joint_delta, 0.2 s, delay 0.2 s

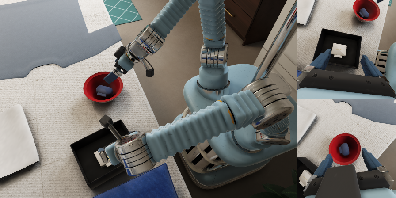R joints -47 12 -23 107 -56 59 87, 533 -184 697, 52 -36 -78, -62 -79 -5, 94. L joints -25 32 -30 72 31 75 93, 603 112 688, 12 -56 -82, -98 -21 0, 94. Torso joints 172. Camera 620 427 1333, -21 -55 -81, -94 35 0

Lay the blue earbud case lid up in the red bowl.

done
